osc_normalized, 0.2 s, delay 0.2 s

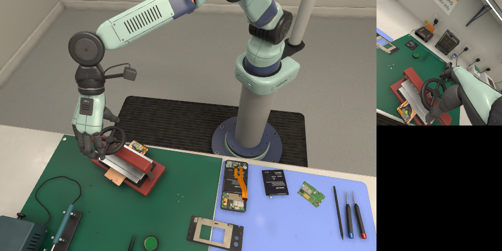R 711 100 198, -1 -2 -100, 73 68 -2, 96, tips 15 -11 123, 21 104 125, 4 105 125, -13 106 122, -28 102 103. Camera 671 524 742, -24 -50 -83, -83 55 -9

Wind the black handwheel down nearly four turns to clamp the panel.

[-0.001, -0.009, -0.045, 0.004, 0.004, 0.311, -0.91, -0.001, 0.033, 0.006, 0.000, -0.030, 0.000, 0.000, -0.032, 0.000, 0.000, -0.062, 0.000, 0.002, -0.037, 0.016]
